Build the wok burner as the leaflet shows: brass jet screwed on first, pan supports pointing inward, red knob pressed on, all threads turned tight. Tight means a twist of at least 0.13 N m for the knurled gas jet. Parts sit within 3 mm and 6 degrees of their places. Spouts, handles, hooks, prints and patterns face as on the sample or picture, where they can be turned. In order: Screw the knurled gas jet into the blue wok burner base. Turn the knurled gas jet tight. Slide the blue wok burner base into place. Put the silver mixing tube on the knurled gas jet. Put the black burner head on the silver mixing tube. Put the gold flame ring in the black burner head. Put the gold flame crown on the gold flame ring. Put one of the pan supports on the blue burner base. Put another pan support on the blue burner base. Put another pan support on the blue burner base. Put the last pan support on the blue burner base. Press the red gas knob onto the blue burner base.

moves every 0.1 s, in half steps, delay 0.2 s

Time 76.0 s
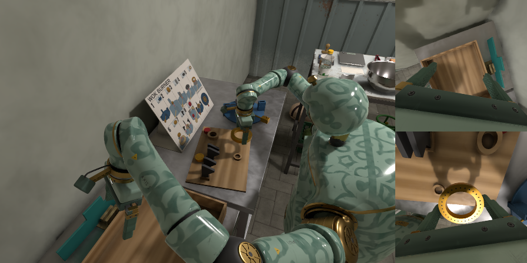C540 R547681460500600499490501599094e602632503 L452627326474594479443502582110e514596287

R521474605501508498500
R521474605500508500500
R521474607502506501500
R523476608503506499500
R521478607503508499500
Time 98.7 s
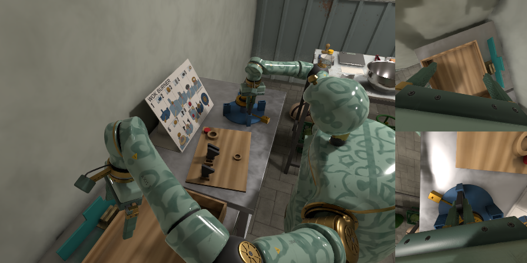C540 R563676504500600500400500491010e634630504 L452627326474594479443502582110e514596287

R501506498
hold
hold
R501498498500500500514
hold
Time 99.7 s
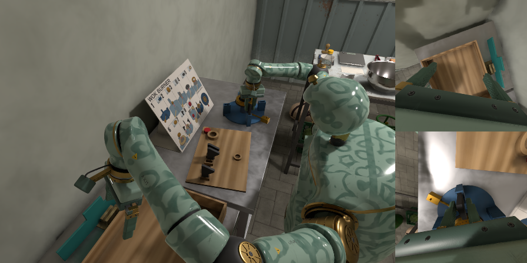C540 R562679504500600500400500490024e634631504 L452627326474594479443502582110e514596287

R499450497
R494438490500502500500
R473448462500506500500
R450468432500510500515
R437488418500512500500
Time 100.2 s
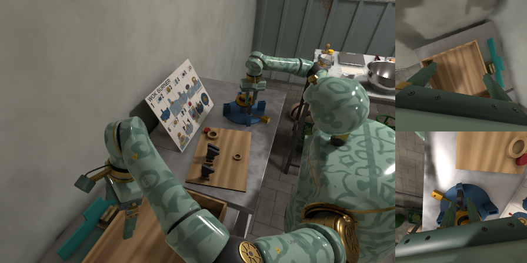C540 R561668502499600500400499492024e633628504 L452627326474594479443502582110e514596287

R437500416500512500516
R438506414500512500500
R438508414497512501514e420478488
R435508415497512501500e416482484
R435510415499512502500
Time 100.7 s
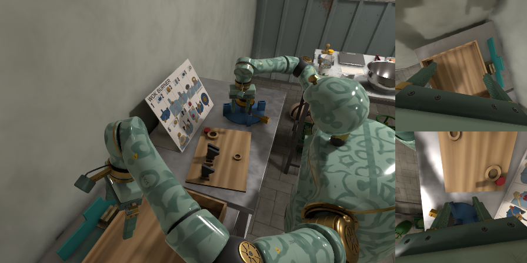C540 R545666480500600501400500503065e614621504 L452627326474594479443502582110e514596287

R437514416499512502500
R437514416499512502500
R437518416499512502500
R437522418499512502503
R444524427499512502500
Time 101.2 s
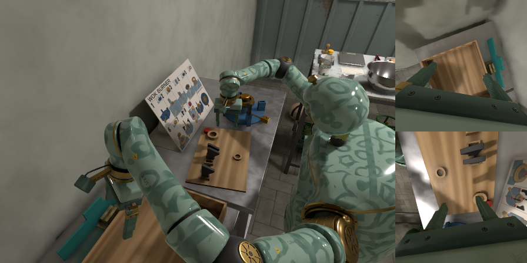C540 R528669458500600501401500514066e591618497 L452627326474594479443502582110e514596287

R453528440499510502500
R469530460499506502500
R484528480499504502500
R495518493
hold
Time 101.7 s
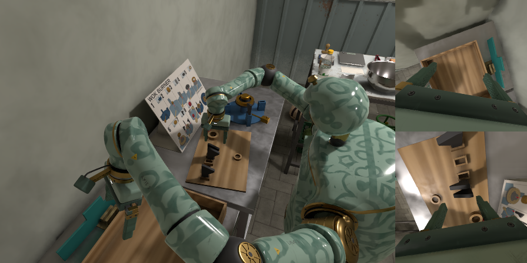C540 R516676442500600500402500522069e573621487 L452627325474594479443502582110e514596287

hold
R500500500
hold
hold
hold
R500502500
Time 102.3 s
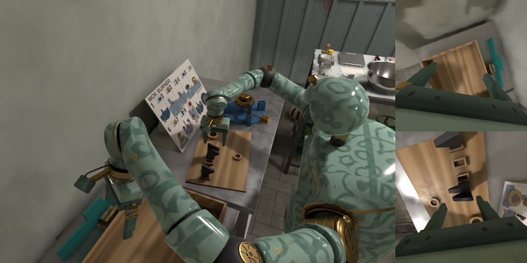C540 R515678442500600500403500523069e572623487 L452627326474594479443502582110e514596287

R498506499500498500500
R496510498500496500500
R496514498500496500500
R498520499
R500524500
R502526501
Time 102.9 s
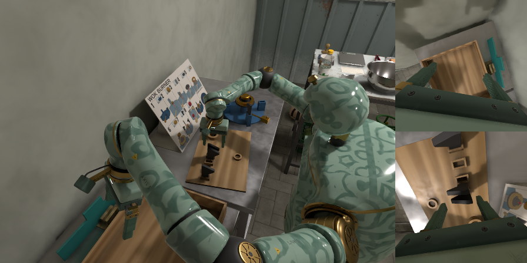C540 R514681442500600500402500520069e571624486 L452627326474594479443502582110e514596287

R502524501
R502516501
R500510500
hold
hold
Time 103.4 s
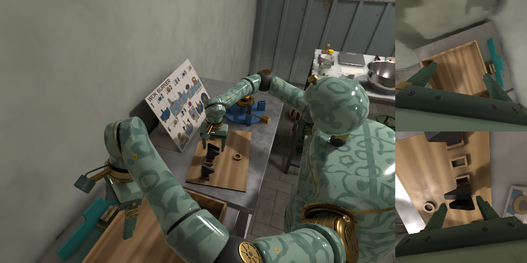C540 R514687442500600500402500520069e570628487 L452627326474594479443502582110e514596287

R501498498500500500460
R503498499500500500460
R502500501500500500460
R500500500500500500490
R500500500500500500490
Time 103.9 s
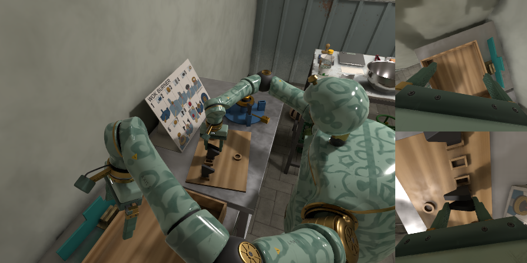C540 R514687442500600500402500520052e570628487 L452627326474594479443502582110e514596287

R500500500500500500490
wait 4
R500492500
R502482501
R504468502500502500500
R508456511500506500500
R517452536500514500500
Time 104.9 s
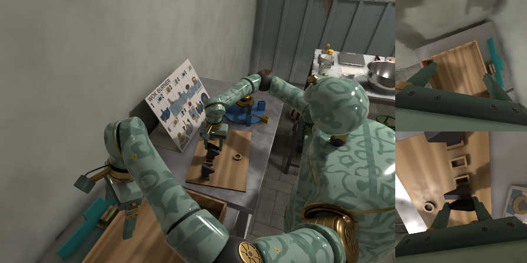C540 R514686442500600500402500520052e570627487 L452627326474594479443502582110e514596287

R527456560500522500500
R535462578500528500500
R537464586500530500500
R538468589501530498500
R539470592501530498500
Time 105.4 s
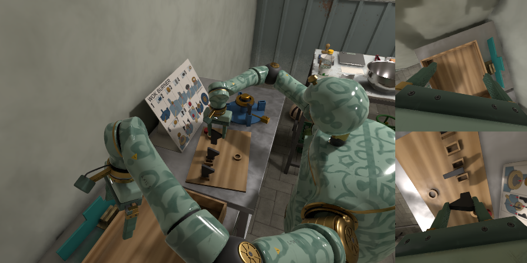C540 R519675454500600500406500535052e580622493 L452627326474594479443502582110e514596287

R539470592502530501500
R541472593502530501500
R541474593501530498500
R538474593501530498500
R538474593500530500500
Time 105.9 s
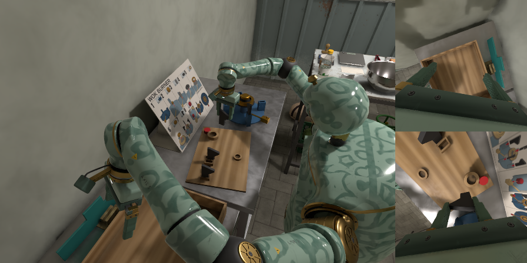C540 R529667478499600500420500560052e598620500 L452627326474594479443502582110e514596287

R541476593500530500500
R540478594503530499500
R538478593503530499500
R538480593501532498500
R540482594500530500500
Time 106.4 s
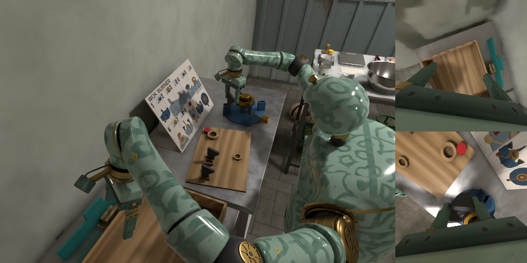C540 R540661503500600499439500580052e611619503 L452627326474594479443502582110e514596287

R541486597502530501500
R542492595503530499500
R539498596503530499500
R536508593503530499500
R533522582503528499500
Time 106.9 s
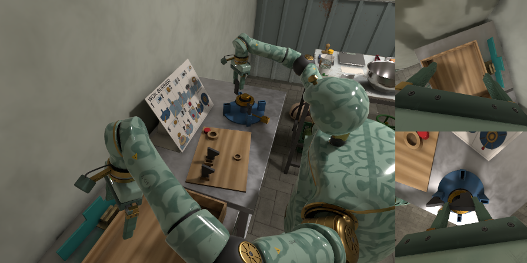C540 R549657526500600499462501592052e616619503 L452627326474594479443502582110e514596287

R528534565500524500500
R517540541500518500500
R507538520503514499500
R503528506
R502516501
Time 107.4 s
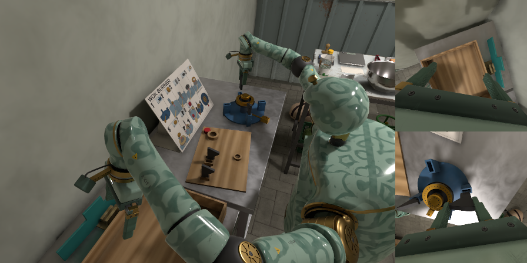C540 R558664547500600499487501599052e614622504 L452627326474594479443502582110e514596287

R500508500
hold
hold
R501498498
hold
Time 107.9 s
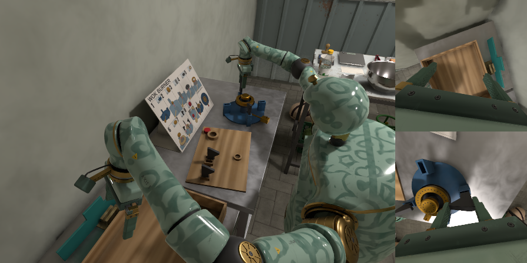C540 R559669548500600500490500600052e615624504 L452627326474594479443502582110e514596287

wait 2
R501502498
R502506496
R504508497
R503510499
R503510499
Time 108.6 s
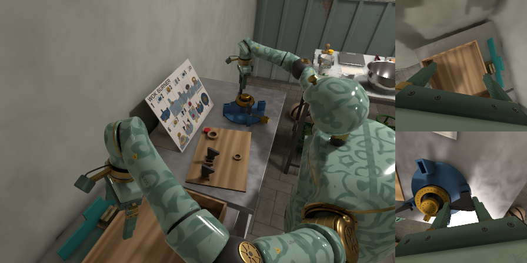C540 R559670548500600500490500599052e616624504 L452627326474594479443502582110e514596287

R501512498
R500512500
R501514498
R501514498
R501514498
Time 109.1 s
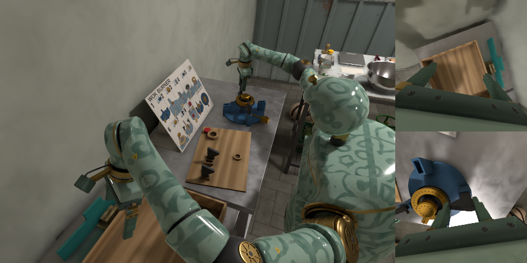C540 R559673548500600500490500600052e616626505 L452627326474594479443502582110e514596287

R501514498
R501512498
hold
hold
hold
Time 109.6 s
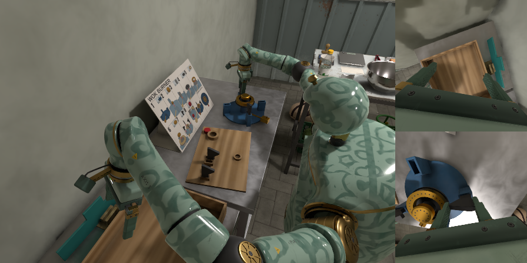C540 R559677548500600501490499599052e617628505 L452627326474594479443502582110e514596287

R501500498499500502511
hold
hold
hold
hold
hold
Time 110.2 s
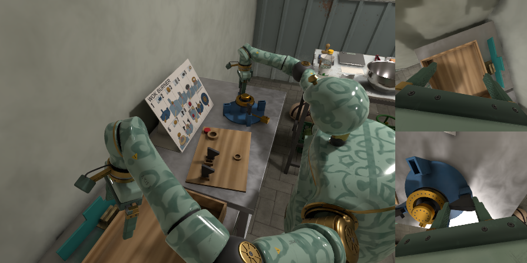C540 R559677548499600501490499600052e617628505 L452627326474594479443502582110e514596287

hold
hold
R500492500
R502478501
R500460496
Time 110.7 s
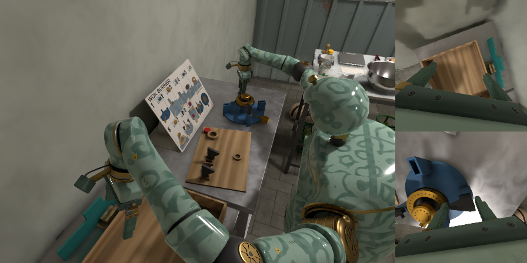C540 R559677548499600500490500600063e617628505 L452627326474594479443502582110e514596287

R496446486501502498500
R484450462501504498500
R471466427500506500500
R461482404498508499494
R459492396498508499500
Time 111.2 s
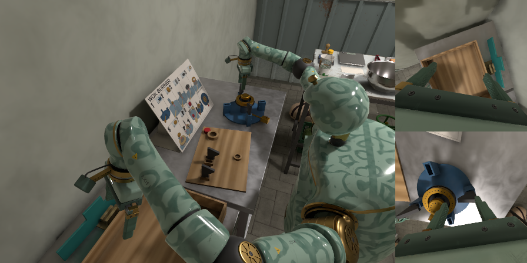C540 R556667542500600501492499600063e617624504 L452627326474594479443502582110e514596287

R455498394500506500492
R457500395500508500500
R457502395497508501493
R456504392497508501500
R456506392497508501492
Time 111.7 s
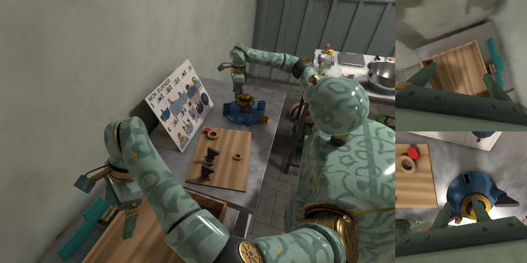C540 R545665515500600501500499600042e616624504 L452627326474594479443502582110e514596287

R455506394497508501500
R455506394498508499493
R457508395498506499500
R457510395499506502500e437496482
R457510395499508502500
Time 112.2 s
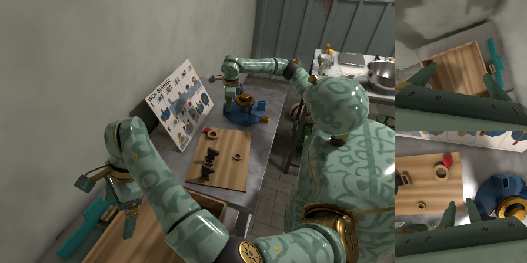C540 R534666489500600501506499600027e604624503 L452627326474594479443502582110e514596287

R457510395497508501500
R457510395498508499500
R456512396500508500500
R456514396499508502500
R461518404499506502500
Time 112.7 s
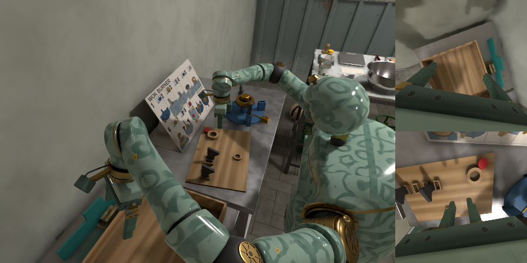C540 R521669459501600501514499599027e585623496 L452627326474594479443502582110e514596287

R467522418499506502500
R476524439
R485524465497504501500
R493518483
R498510495
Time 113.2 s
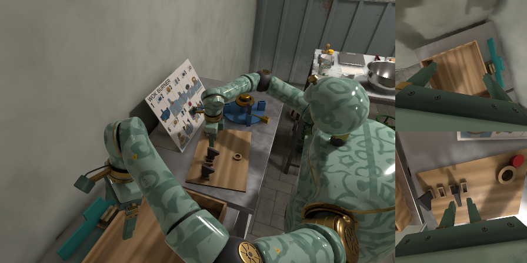C540 R512675437500600500519500598027e568626484 L452627325474594479443502582110e514596287

hold
hold
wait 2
R501508498
R504518497502502501500
R504528497
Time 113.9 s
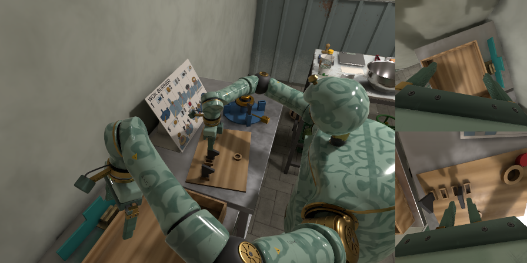C540 R511677436500600500520500598027e566628483 L452627326474594479443502582110e514596287

R503534499
R500538500
R500536500
R501526498
R500512500
